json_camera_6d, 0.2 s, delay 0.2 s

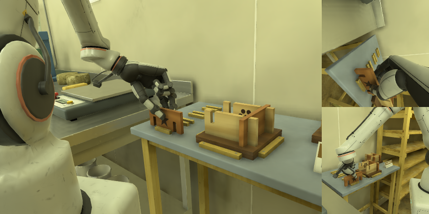R 12 18 768, 49 84 -24, 73 -24 64, 7, tips 22 52 176, 34 81 178, 9 80 178, -14 57 88, -30 56 79. Base. Camera 294, -9 -96 -28
{"arm": {"position": [0.012, 0.018, 0.768], "rotation": [-0.480, 0.484, 0.732, 0.729, -0.245, 0.639], "gripper": 0.007, "thumb": [0.022, 0.052, 0.176], "index": [0.034, 0.081, 0.178], "middle": [0.009, 0.080, 0.178], "ring": [-0.014, 0.057, 0.088], "little": [-0.030, 0.056, 0.079]}, "base": [0.000, 0.000, 0.000]}

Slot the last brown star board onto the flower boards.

{"arm": {"position": [0.016, -0.036, 0.749], "rotation": [-0.547, 0.515, 0.660, 0.645, -0.244, 0.725], "gripper": 0.000, "thumb": [0.022, 0.060, 0.174], "index": [0.033, 0.076, 0.176], "middle": [0.009, 0.076, 0.177], "ring": [-0.014, 0.058, 0.082], "little": [-0.030, 0.058, 0.075]}, "base": [0.000, 0.000, 0.000]}
